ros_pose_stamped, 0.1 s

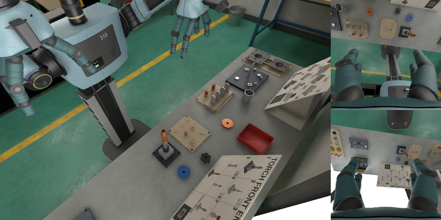R 406 -248 573, 0 0 -100, 0 100 0, 112, tips 19 -66 131, 19 66 131, -19 66 131, -19 -66 131. L 475 117 497, 0 0 -100, 0 -100 0, 112, tips 19 66 131, 19 -66 131, -19 -66 131, -19 66 131. Base. Camera 724 -298 782, -41 45 -79, 79 62 -6
right_pose: {position: {x: 0.4064, y: -0.2475, z: 0.5731}, orientation: {x: 0.000, y: -1.000, z: -0.001, w: 0.001}}
right_gripper: {position: 0.1117}
right_thumb: {thumb_x: 0.0186, thumb_y: -0.0658, thumb_z: 0.1312}
right_index: {index_x: 0.0186, index_y: 0.0657, index_z: 0.1312}
right_middle: {middle_x: -0.0186, middle_y: 0.0657, middle_z: 0.1312}
right_ring: {ring_x: -0.0186, ring_y: -0.0657, ring_z: 0.1312}
left_pose: {position: {x: 0.4750, y: 0.1172, z: 0.4966}, orientation: {x: -1.000, y: 0.000, z: 0.001, w: 0.000}}
left_gripper: {position: 0.1117}
left_thumb: {thumb_x: 0.0186, thumb_y: 0.0661, thumb_z: 0.1310}
left_index: {index_x: 0.0186, index_y: -0.0661, index_z: 0.1310}
left_middle: {middle_x: -0.0186, middle_y: -0.0661, middle_z: 0.1310}
left_ring: {ring_x: -0.0186, ring_y: 0.0661, ring_z: 0.1310}
base: {forward: 0.0000, left: 0.0000, turn_left: 0.000}

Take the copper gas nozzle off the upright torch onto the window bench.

right_pose: {position: {x: 0.4050, y: -0.2478, z: 0.5737}, orientation: {x: 0.000, y: -1.000, z: -0.001, w: 0.000}}
left_pose: {position: {x: 0.4737, y: 0.1170, z: 0.4973}, orientation: {x: -1.000, y: 0.000, z: 0.001, w: 0.000}}
base: {forward: 0.0450, left: 0.0104, turn_left: -0.044}
